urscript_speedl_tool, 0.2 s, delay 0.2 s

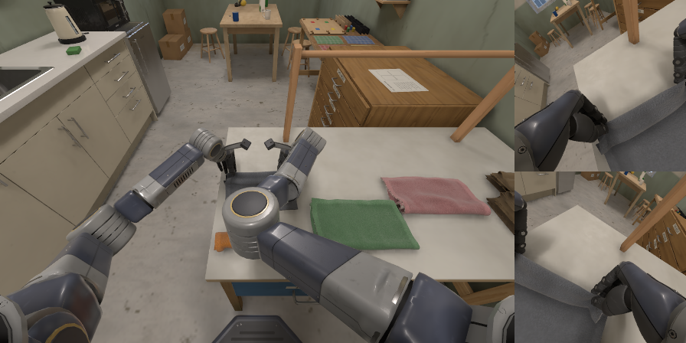R 93 570 515, -16 98 -10, -1 10 100, 0, tips 16 36 125, 25 50 126, 4 50 127, -13 47 122, -27 49 109. L -91 570 514, 16 98 -10, 1 -10 -99, 0, tips 14 -37 126, 19 -52 126, 4 -49 125, -12 -47 122, -28 -49 109. Base. Head 0 48. Camera 1416, 0 75 67, 100 0 0

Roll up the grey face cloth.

speedl(in_tool([0.001, 0.006, -0.008, -0.52, -0.01, -0.08]), a=5) # right
rq_move(255) # right
set_thumb([0.000, 0.000, 0.000]) # right
set_index([0.000, 0.000, 0.000]) # right
set_middle([0.000, 0.000, 0.000]) # right
set_ring([0.000, 0.000, 0.000]) # right
set_little([0.000, 0.000, 0.000]) # right
speedl(in_tool([0.001, -0.006, -0.009, 0.54, 0.01, 0.09]), a=5) # left
rq_move(255) # left
set_thumb([0.000, 0.000, 0.000]) # left
set_index([0.000, 0.000, 0.000]) # left
set_middle([0.000, 0.000, 0.000]) # left
set_ring([0.000, 0.000, 0.000]) # left
set_little([0.000, 0.000, 0.000]) # left
set_base([0.000, 0.000, 0.00])
set_head([0.00, 0.00])
